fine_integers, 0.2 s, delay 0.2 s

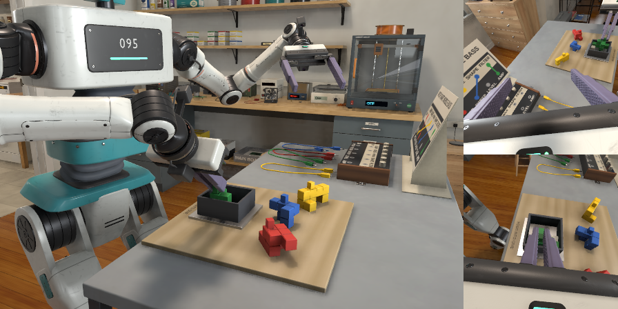R 402 3 83, -19 75 -64, 97 24 0, 11. L 400 447 253, 63 -54 -56, -68 -73 -6, 128. Base. Camera 855 -522 336, -60 76 -27, 78 62 1
40225,297,8268,-14561,-18600,-6822,1081,40028,44690,25349,23457,-9627,12837,12800,0,0,0

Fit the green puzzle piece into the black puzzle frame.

40210,306,7321,-14565,-18600,-6831,32,40001,44683,25358,23456,-9628,12838,12800,-15,0,0
